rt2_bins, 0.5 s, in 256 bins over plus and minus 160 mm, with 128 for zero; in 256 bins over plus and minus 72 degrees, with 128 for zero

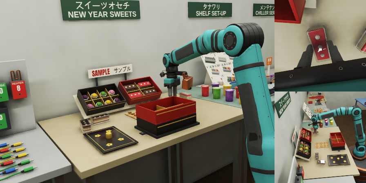R 755 125 879, 0 0 -100, 62 -78 0, 39. Camera -618 602 1246, 96 -18 -22, -20 -98 -7

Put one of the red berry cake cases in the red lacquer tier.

0 70 156 197 128 128 151 173
